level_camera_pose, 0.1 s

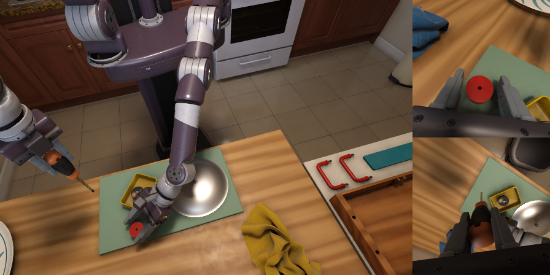R -358 414 247, 0 100 0, 55 0 83, 32. L -241 649 156, -65 57 -50, -61 0 79, 54. Base. Camera 693, -4 81 59, 100 5 0
R410604312500600500555500583032 L440662289435557450439500579054 B500500500

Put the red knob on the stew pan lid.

R411604312500600500555500583000 L440662289435557450439500579014
